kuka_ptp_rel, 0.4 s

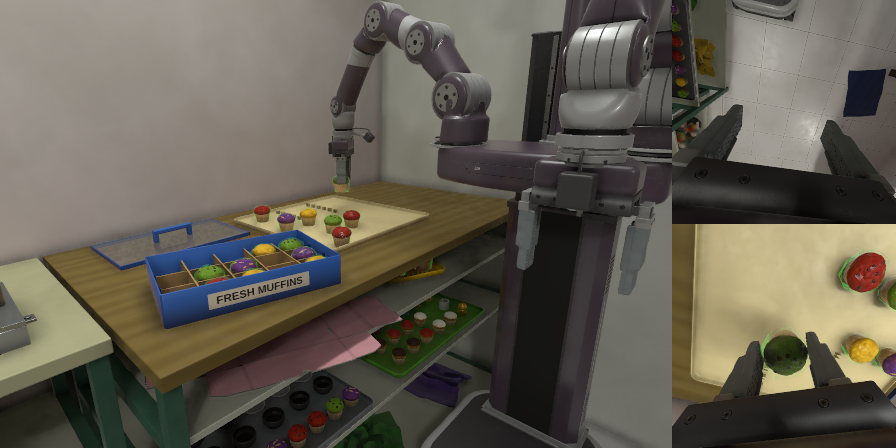R joints 97 39 14 95 0 32 -36, 7 -608 127, -1 0 -100, 88 48 -1, 52. L joints -2 32 11 101 0 36 2, 466 174 173, 0 0 -100, 0 100 0, 94. Torso joints 745. Base. Camera 967 282 358, -69 -67 -28, -69 72 -2

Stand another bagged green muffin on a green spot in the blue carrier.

R: PTP_REL {A1 -16.24, A2 -4.15, A3 2.58, A4 5.25, A5 0.00, A6 -3.71, A7 16.23}
R: GRIP(48.9)
